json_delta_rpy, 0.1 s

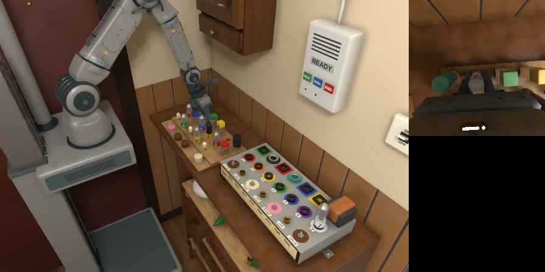R 541 55 27, 28 1 -96, 2 -100 0, 25. Base. Camera 39 -954 776, 34 71 -61, 88 -46 -5

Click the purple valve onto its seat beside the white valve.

{"arm": {"position": {"x": 0.1, "y": 0.1, "z": 10.8}, "grip": 0.00}}
